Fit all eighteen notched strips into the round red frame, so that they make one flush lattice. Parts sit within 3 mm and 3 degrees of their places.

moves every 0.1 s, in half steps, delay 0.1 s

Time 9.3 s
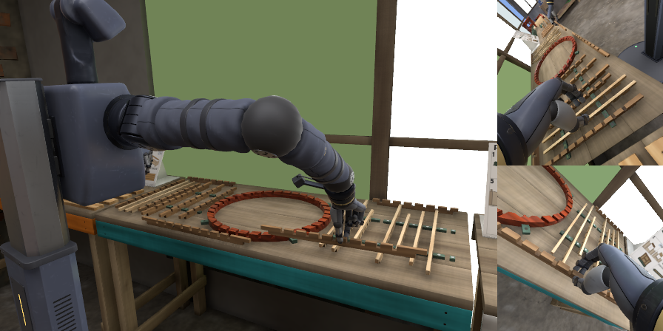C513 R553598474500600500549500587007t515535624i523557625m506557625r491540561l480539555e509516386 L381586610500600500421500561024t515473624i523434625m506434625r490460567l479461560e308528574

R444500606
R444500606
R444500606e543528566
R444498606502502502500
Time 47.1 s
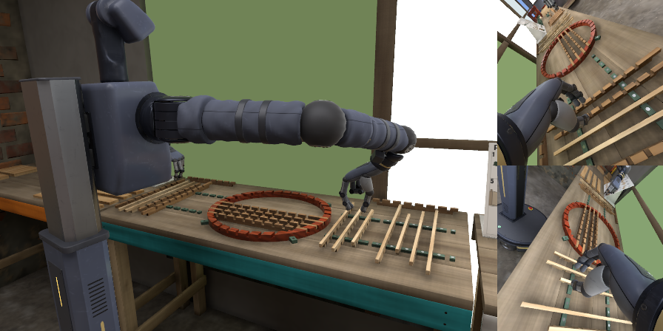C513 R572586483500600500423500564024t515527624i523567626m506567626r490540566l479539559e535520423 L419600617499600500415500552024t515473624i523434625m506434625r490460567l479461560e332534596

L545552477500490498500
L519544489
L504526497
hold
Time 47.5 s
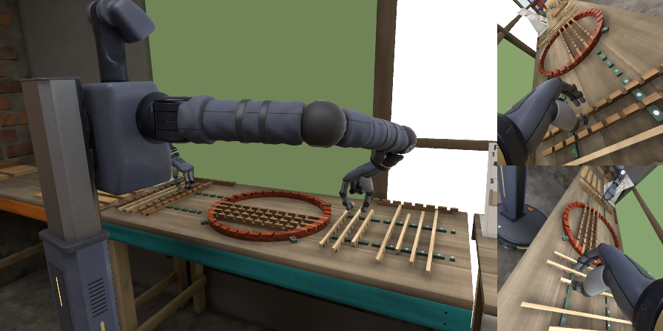C513 R572586483500600500423500564024t515527624i523567626m506567626r490540566l479539559e535520423 L423608615500600499413500549024t515473624i523434625m506434625r490460567l479461560e336539597

hold
hold
hold
L500512500t500497500i500502500m500503500
L500524500t500496500i500503500m500504500e507502503
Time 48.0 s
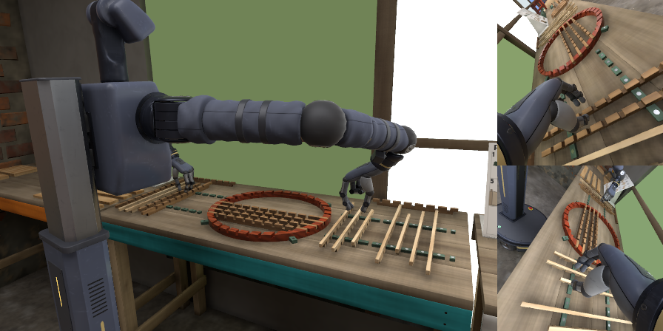C513 R572586483500600500423500564024t515527624i523567626m506567626r490540566l479539559e535520423 L423610615500600500413500550022t515472624i523435625m506435625r490460567l479461560e336539597

L500526498m500504500
L500518500t500497500i500503500m500504500
L500510500t500497500i500503500m500504500
Lt500497500i500503500m500504500
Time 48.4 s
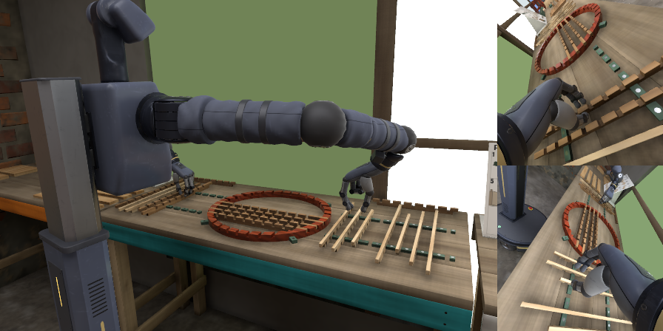C513 R572586483500600500423500564024t515527624i523567626m506567626r490540566l479539559e535520423 L423613615500600500413500550014t515468624i523438625m506439625r490460567l479461560e337540597

Lt500497500i500504500m500504500
Lt500497500m500504500
Lt500501500i500504500m500499500
Li500504500m500499500
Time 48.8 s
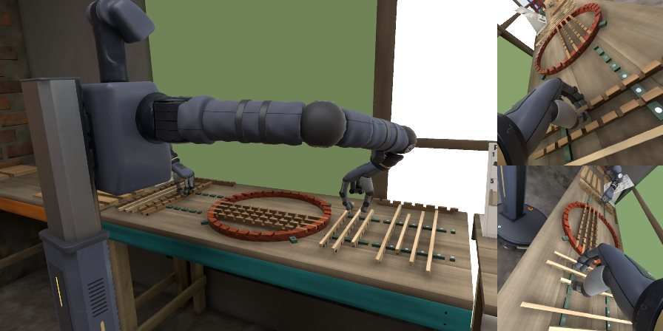C513 R572586483500600500423500564024t515527624i523567626m506567626r490540566l479539559e535520423 L423613615500600500413500550010t515467624i523442625m506442626r490460567l479461560e337540597

Li500502500
Lt500492498i500501499m500504499r500500499
Lt500489497i499503498m500506498r500500498l501500497
hold
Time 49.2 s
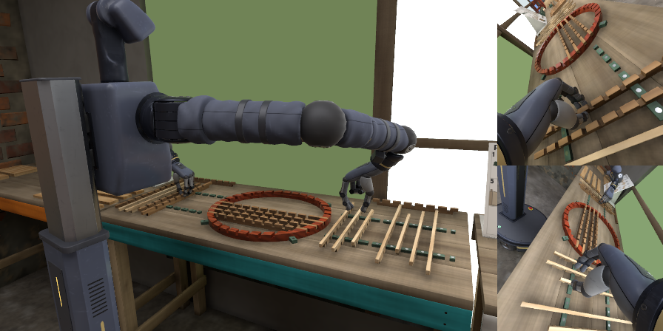C513 R572586483500600500423500564024t515527624i523567626m506567626r490540566l479539559e535520423 L423613615500600500413500550008t515466624i524442625m506443625r490460566l479461559e337540597

Lt501492498
Ll500501498
Ll500501498
Ll500501498
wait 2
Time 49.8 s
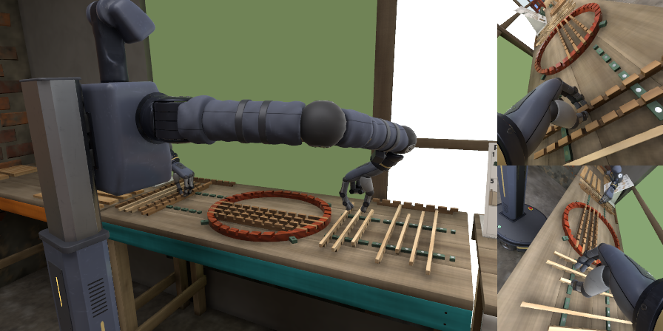C513 R572586483500600500423500564024t515527624i523567626m506567626r490540566l479539559e535520423 L423613615500600500413500550008t515466624i523443625m506443625r490460564l479462555e337540597

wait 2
Lt500495499i500501500m500503499r500500501l500498504
Lt501489497i500504499m500505498r500499498l500498502
Lt502483494i499507497m499508496r500500497l500498500
Ll501499497
Lm499509496r500500497
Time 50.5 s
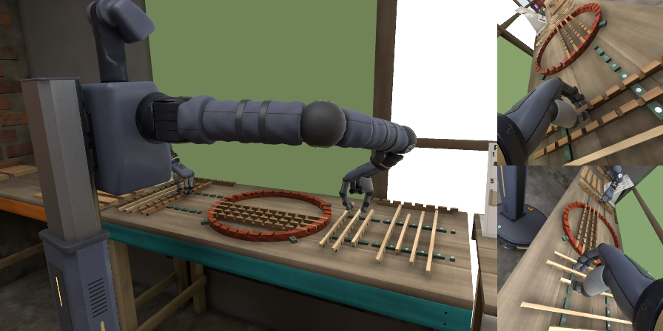C513 R572586483500600500423500564024t515527624i523567626m506567626r490540566l479539559e535520423 L423613615500600500413500550007t515465624i524443625m506443625r490460563l479460556e337540597

Lt501484495r500500497l501499498
Ll501502500
Ll501502500
hold
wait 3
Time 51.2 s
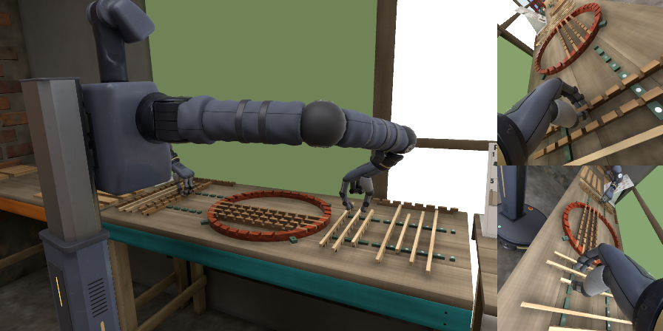C513 R572586483500600500423500564024t515527624i523567626m506567626r490540566l479539559e535520423 L423613615500600500413500550007t515465624i524442625m506443625r491460559l480462554e337540597

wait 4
L500472500
L504446497500498500500
L526434486500486500500
L554438471500472502500
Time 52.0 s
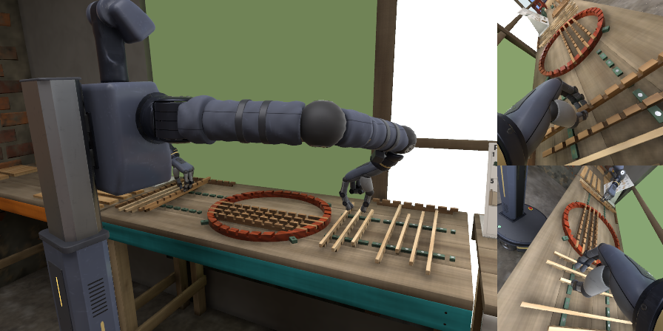C513 R572586483500600500423500564024t515527624i523567626m506567626r490540566l479539559e535520423 L426604614500600500411500546007t515465624i524442625m506443625r491460559l480462554e336537597

L582460457500460502500
L601486448500450500500
L607498445498446498500
L605500445498446498500e573540513
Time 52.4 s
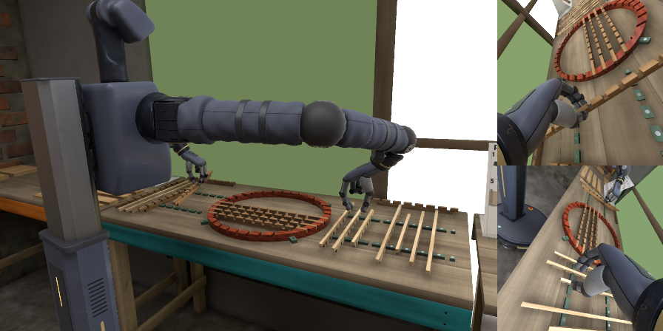C513 R572586483500600500423500564024t515527624i523567626m506567626r490540566l479539559e535520423 L446599604499600500401499512007t515465624i524442625m506443625r491460559l480462554e345538601

L607500445500446500500e588552508
L609500445500446500500
L611500444500444498500
L609500445500444498500
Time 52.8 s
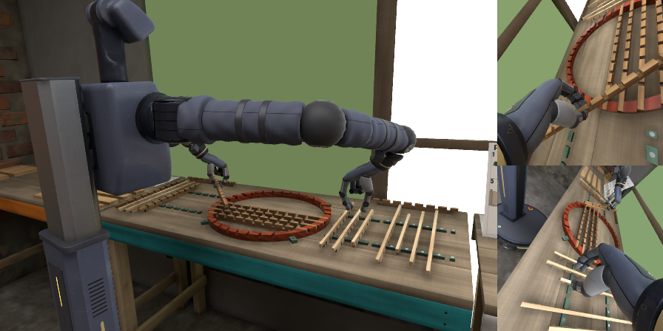C513 R572586483500600500423500564024t515527624i523567626m506567626r490540566l479539559e535520423 L470599591500600499404500472007t515465624i524442625m506443625r491460559l480462554e367550602

L608502443500444500500
L608502443500444500500
L608502443500444500500e649524442
L606502443500444500500e648500434
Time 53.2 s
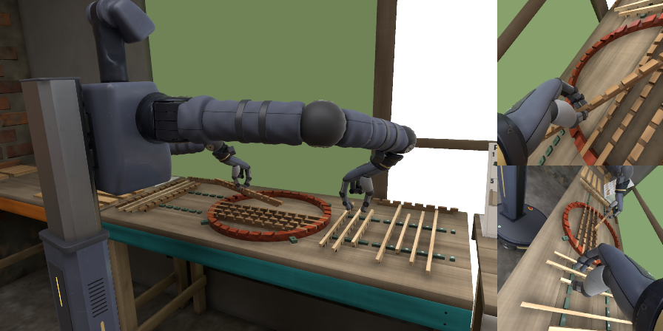C513 R572586483500600500423500564024t515527624i523567626m506567626r490540566l479539559e535520423 L494599579501600498424500435007t515465624i524442625m506443625r491460559l480462554e399558592

L601504446500448500500e636492426
L590510454500454500500e617494419
L556524469500470500500e574494442
L522536486500486500500e531492475
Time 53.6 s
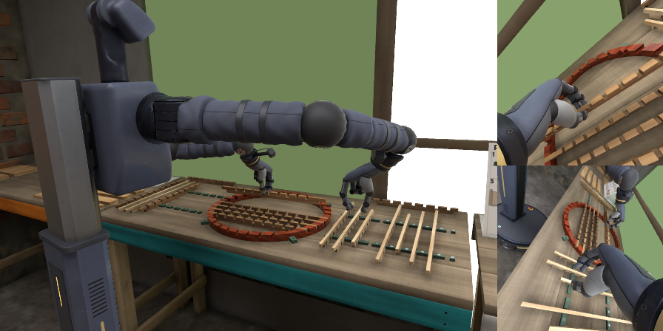C513 R572586483500600500423500564024t515527624i523567626m506567626r490540566l479539559e535520423 L514602569502600499450500414007t515465624i524442625m506443625r491460559l480462554e423557577

L502528500e509494495
L498510502
hold
hold
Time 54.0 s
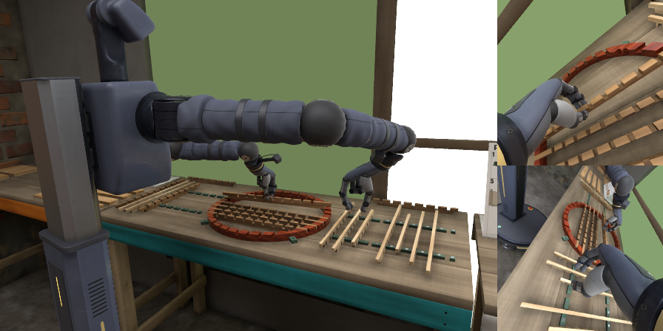C513 R572586483500600500423500564024t515527624i523567626m506567626r490540566l479539559e535519423 L514605569502600499451500413007t515465624i524442625m506443625r491460559l480462554e424556577

hold
L498502500
L498506500500502502500e503490506
L500506502502506502500e504484510
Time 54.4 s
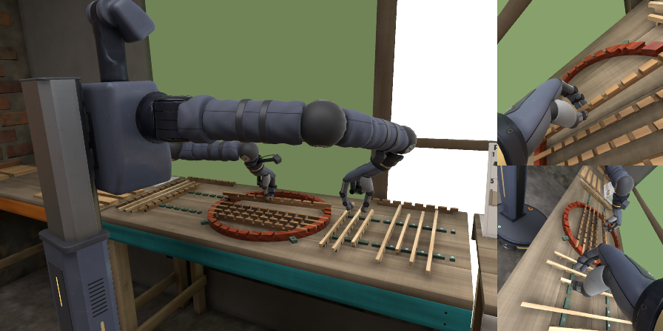C513 R572586483500600500423500564024t515527624i523567626m506567626r490540566l479539559e535519423 L514606569501600499450500413007t515465624i524442625m506443625r491460559l480462554e424555577

L500506502502506502500e501486508
L498508500500504502500
L500510500
L500510500
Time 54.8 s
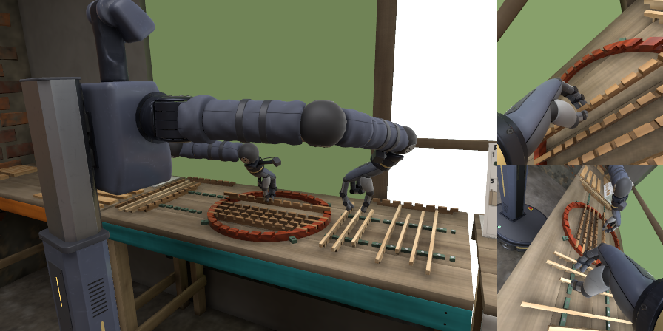C513 R572586483500600500423500564024t515527624i523567626m506567626r490540566l479539559e535519423 L514608570500600500447500415007t515465624i524442625m506443625r491460559l480462554e424554578

L500510498
L498510500
L498510500
L500510500
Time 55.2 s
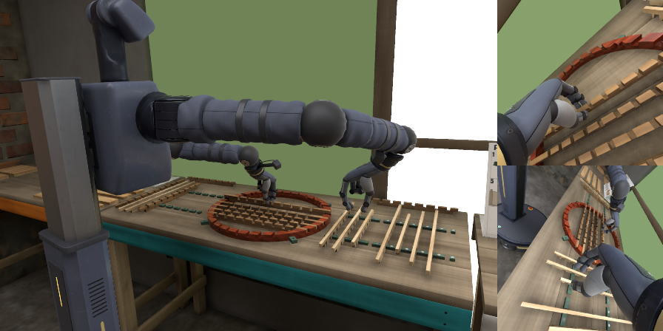C513 R572586483500600500423500564024t515527624i523567626m506567626r490540566l479539559e535519423 L514610570500600500447500415007t515465624i524442625m506443625r491460559l480462554e424555577

L500510500
L500510500
L500510500
L500510500
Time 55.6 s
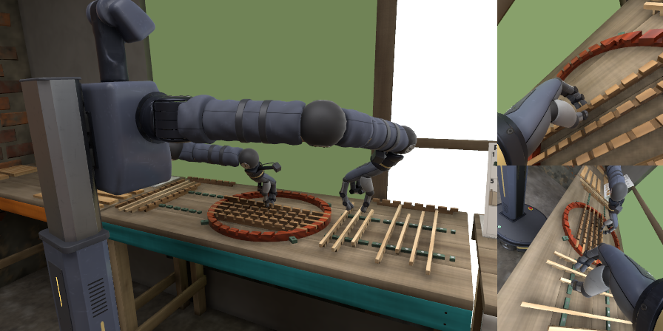C513 R572586483500600500423500564024t515527624i523567626m506567626r490540566l479539559e535519423 L514612569500600500447500415007t515465624i523443624m506443625r491460559l480462554e424556576

L498512500
hold
L500502500
hold
hold
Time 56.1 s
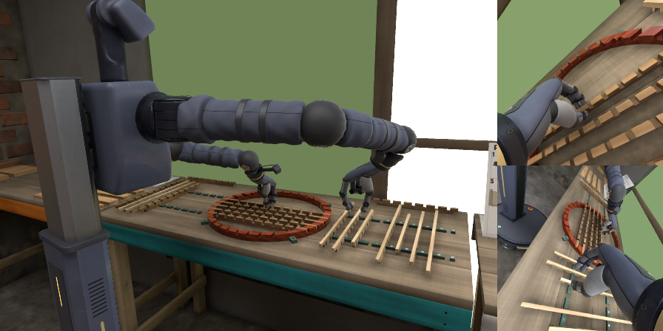C513 R572586483500600500423500564024t515527624i523567626m506567626r490540566l479539559e535519423 L514613569500600500447500415007t515465624i523443624m506443625r491460559l480462554e424557576

Lt501487496i499506498m500507497
L500500502t500495499i500502499m500503499
Lt500501500i500499500m500499500
L500500500t500502500i500498500m500498500
L500498500t500503500i500497500m500496500
L500494500t500503500i500496500m500496500
L498486498t500505500i500494501m500493500r500500502l500500502
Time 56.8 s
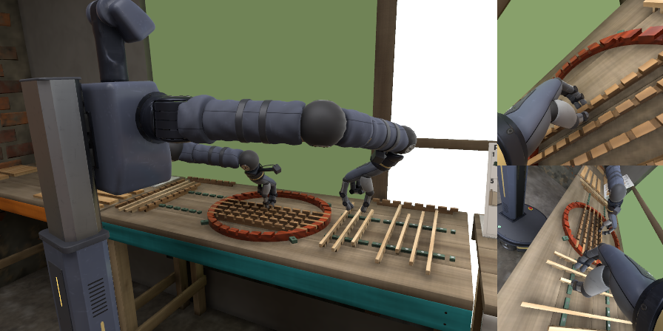C513 R572586483500600500423500564024t515527624i523567626m506567626r490540566l479539559e535519423 L514613569500600500447500415014t515469625i524439624m506439625r491460559l480462554e424556576

L495478497
L494462499500502500500l499499504
L485452506500508500500r500500502l500500503e487478530
L447462526500522500500i500499500l500499503e443480564
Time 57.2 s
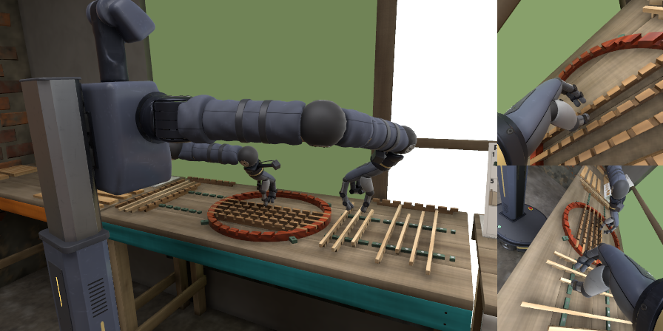C513 R572586483500600500423500564024t515527624i523567626m506567626r490540566l479539559e535520423 L513607569500600500446500416023t515472625i524435625m506434625r491460562l479461557e423553580

L410480546500538500500r500500502e394488587
L389492556500548500500r499500502e366486588
L384498559500550500500e354480575
L385500556498550500500r500500502e351472560
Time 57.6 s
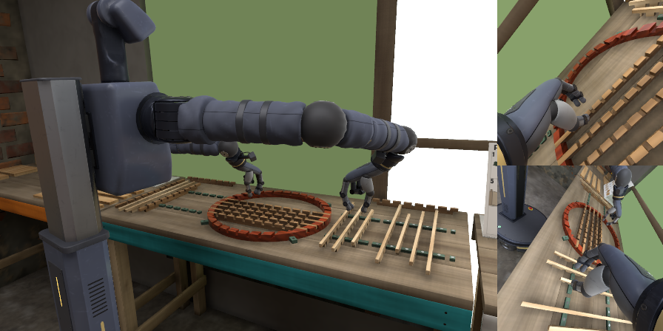C513 R572586484500600500423500564024t515527624i523567626m506567626r490540566l479539559e535519423 L493602579501600500424501435024t515473625i524434625m506434625r490460564l479461559e395550598

L389502554498550502500e353466543
L389500556500550502500e359456528
L388500558500550500500e365448515
L390500558498550500500
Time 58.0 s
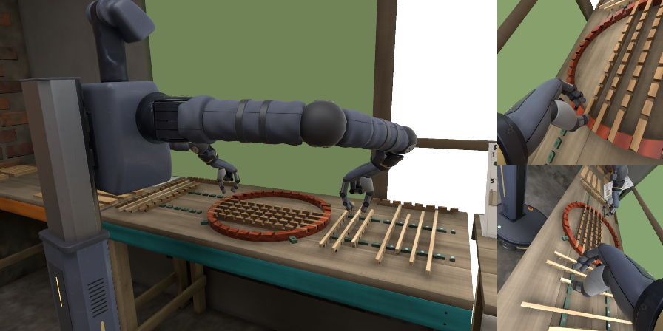C513 R572586483500600500423500564024t515527624i523567626m506567626r490540566l479539559e535519423 L468603591500600501405500468024t515473625i524434625m506434625r490460566l479461559e364541605

L393500553498548500500
L399500552498544500500e411446490
L405502551500542502500
L407500551500542502500
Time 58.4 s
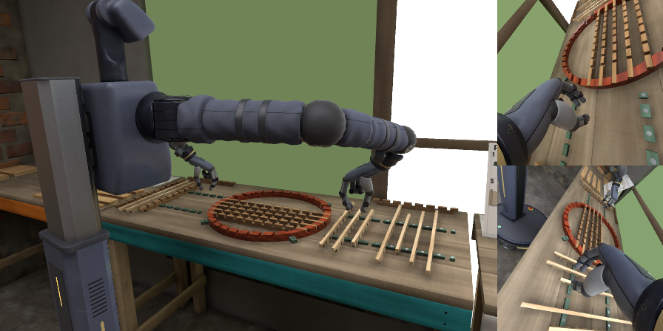C513 R572586483500600500423500564024t515527624i523567626m506567626r490540566l479539559e535519423 L445602603500600500400500503024t515473625i524434625m506434625r491460566l479461559e343530602

L404502549500544500500
L404502549500544500500
L406502547498544500500
L417508541498540500500
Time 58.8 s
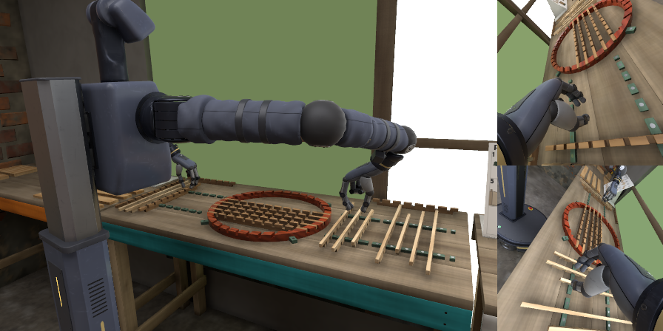C513 R572586483500600500423500564024t515527624i523567626m506567626r490540566l479539559e535519423 L424603614500600500406500535024t515473625i524434625m506434625r490460566l479461559e332529597

L447524526500526500500
L478532512
L494522501500504502500
hold
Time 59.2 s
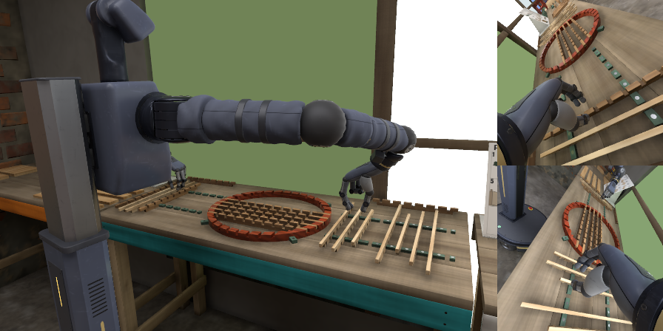C513 R572586483500600500423500564024t515527624i523567626m506567626r490540566l479539559e535519423 L414608619500600500413500549024t515473625i524434625m506434625r491460566l479461559e332530597

hold
L500500500
L500504500t500494500i500505500m500505500
L500516500
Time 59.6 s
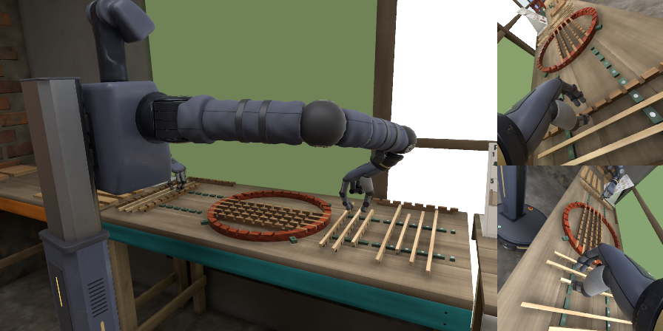C513 R572586483500600500423500564024t515527624i523567626m506567626r490540566l479539559e535519423 L414608619500600500413500550022t515472625i524435625m506435625r491460566l479461559e332530597

L498526500i500505500m500505500
L498524500t500495500i500505500m500505500
L500518500t500495500i500505500m500505500
Lt500495500i500505500m500505500
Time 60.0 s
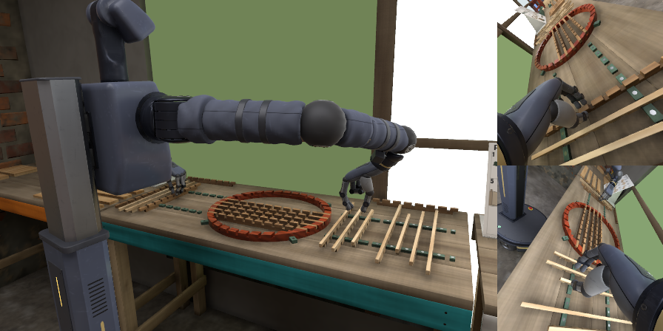C513 R572586483500600500423500564024t515527624i523567626m506567626r490540566l479539559e535519423 L414613619500600500413500550009t515466625i524441626m506441626r490460566l479461559e333532597

Lt500497499i500502499m500501499
Lt501490496i499504498m500503498r500499499l500500499
Lt501484494i498506497m499506496r500500497l500500497
Lt502482493i498508497m499508496
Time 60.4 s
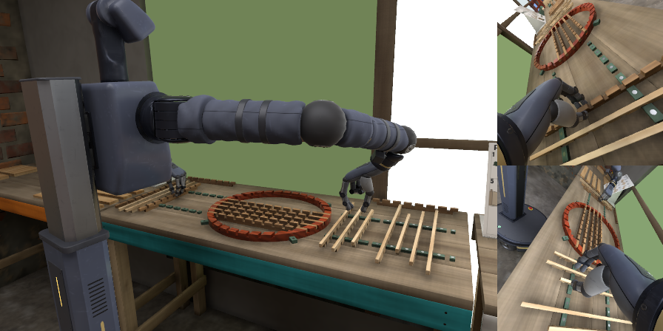C513 R572586483500600500423500564024t515527624i523567626m506567626r490540566l479539559e535519423 L414613619500600500413500550008t515464624i524442625m506442625r491460565l479461558e333532597

Lr500500497
Lt502484494i499509497r500500497l501499498
Ll501499498
Lr500500498l502501498
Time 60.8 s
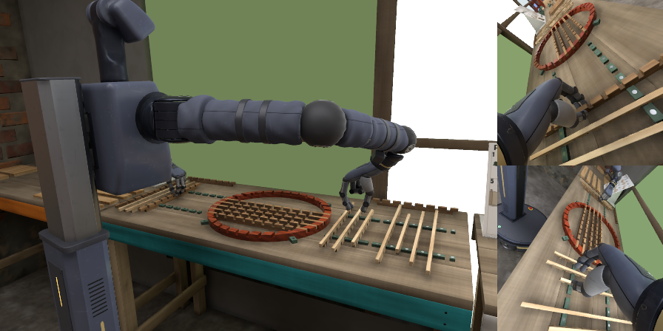C513 R572586483500600500423500564024t515527624i523567626m506567626r490540566l479539559e535519423 L414613619500600500413500550007t515464624i524442625m506442625r491460561l479460555e333532597

Ll501502499
hold
hold
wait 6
L500474500e492482499
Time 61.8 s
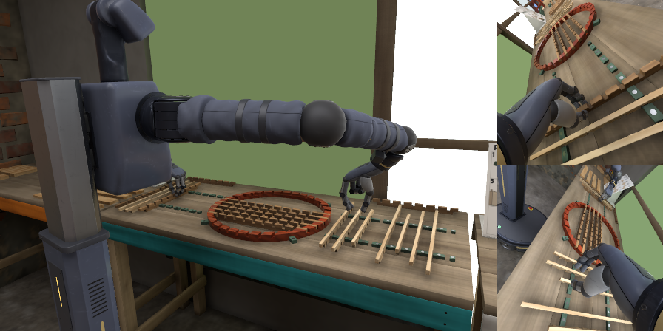C513 R572586483500600500423500564024t515527624i523567626m506567626r490540566l479539559e535519423 L414613619500600500413500550007t515464624i524442625m506442625r491460560l480462554e333532597

L504446497500498500500
L529432489500488500500
L558436481500476500500
L587460474500464500500
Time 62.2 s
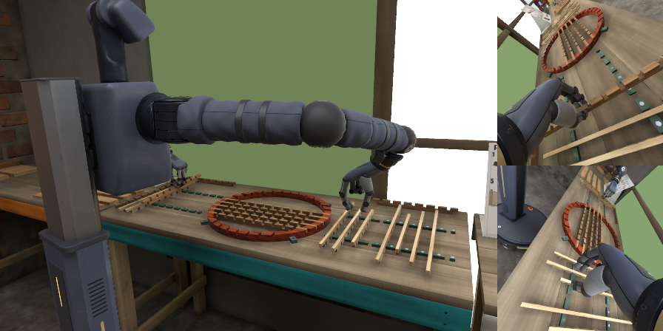C513 R572586483500600500423500564024t515527624i523567626m506567626r490540566l479539559e535520423 L420600617500600500409500541007t515464624i524442625m506442625r491460560l480462554e332528597

L607488469498456500500
L614498466498454498500e563498529
L614500464500454498500e573498529
L612500464500454500500e581518524
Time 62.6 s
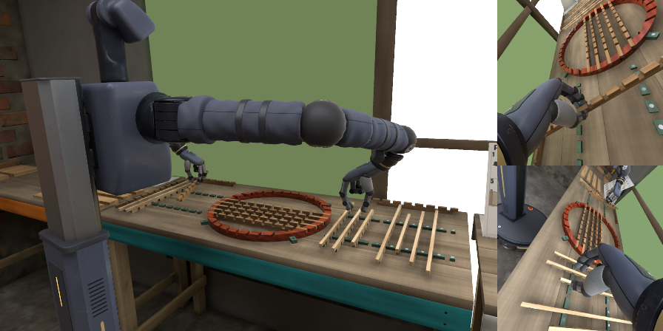C513 R572586483500600500423500564024t515527624i523567626m506567626r490540566l479539559e535519423 L444599610500600499400500508007t515464624i524442625m506442625r491460560l480462554e345528603

L612500464500454500500e590534518
L614500464500452498500e599536513
L616500464500450498500
L616500466500450500500
